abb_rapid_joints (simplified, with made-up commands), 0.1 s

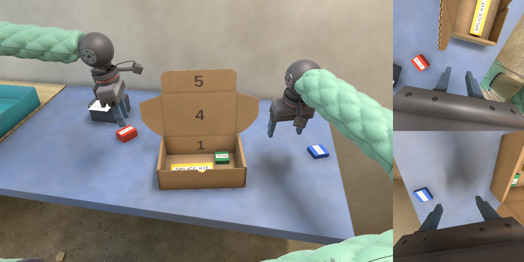R joints 120 67 -116 104 99 -74 8, 775 -453 916, 23 12 -97, -45 89 0, 78. L joints 116 34 -99 118 110 -76 12, 620 -5 978, 5 -16 -99, -94 -34 1, 35. Torso joints 464. Camera -33 -470 1466, 77 28 -57, 32 -95 -3
T_ROB_R: MoveAbsJ [120.4,67.0,-116.1,104.2,99.4,-74.2,8.0], v10, fine, tool0;
T_ROB_R: g_MoveTo 77.9;
T_ROB_L: MoveAbsJ [116.1,34.4,-98.9,118.2,110.1,-76.0,11.6], v10, fine, tool0;
T_ROB_L: g_MoveTo 34.9;
Set_torso [463.7];

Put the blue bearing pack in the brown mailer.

T_ROB_R: MoveAbsJ [119.3,66.9,-116.1,97.6,101.1,-74.3,0.0], v300, fine, tool0;
T_ROB_L: MoveAbsJ [115.7,34.6,-99.6,114.0,110.6,-78.4,7.1], v300, fine, tool0;
Set_torso [464.6];
